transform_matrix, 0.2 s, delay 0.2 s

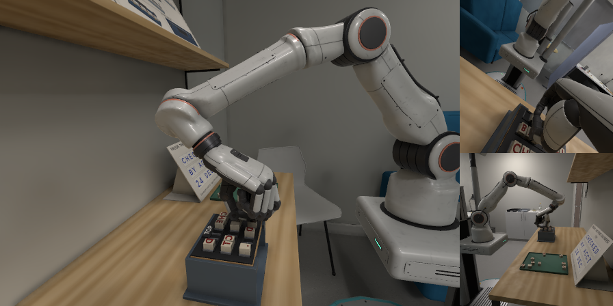R 487 218 101, -5 0 -100, -100 0 5, 0, tips 24 57 152, 27 73 154, 9 64 91, -14 60 81, -31 59 73. Base. Camera 418 679 379, 24 -94 -24, -97 -24 -3
matrix: 0.002 -0.999 -0.049 0.487 -1.000 -0.002 -0.004 0.218 0.004 0.049 -0.999 0.101; gripper: 0.000; thumb: 0.024 0.057 0.152; index: 0.027 0.073 0.154; middle: 0.009 0.064 0.091; ring: -0.014 0.060 0.081; little: -0.031 0.059 0.073
base: 0.000 0.000 0.000

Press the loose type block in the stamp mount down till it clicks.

matrix: 0.006 -0.998 -0.058 0.487 -1.000 -0.006 -0.001 0.216 0.000 0.058 -0.998 0.103; thumb: 0.025 0.063 0.152; index: 0.028 0.066 0.153; middle: 0.009 0.064 0.089; ring: -0.014 0.061 0.079; little: -0.031 0.059 0.072
